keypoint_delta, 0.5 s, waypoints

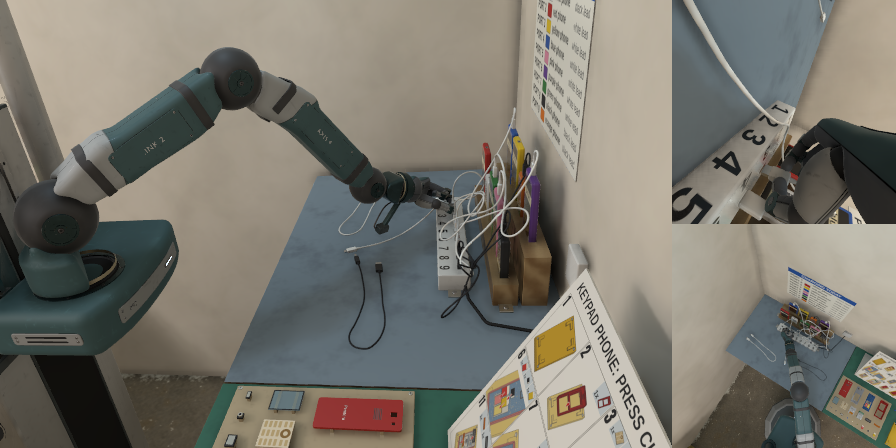R 212 546 1082, 89 42 -16, 15 5 99, 3, tips 18 34 107, 18 59 108, 6 45 63. Base. Camera 606, -5 46 89, 99 11 0

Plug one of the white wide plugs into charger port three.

R500506500501500505500499496t502519489i504482487m500499500 B500500500
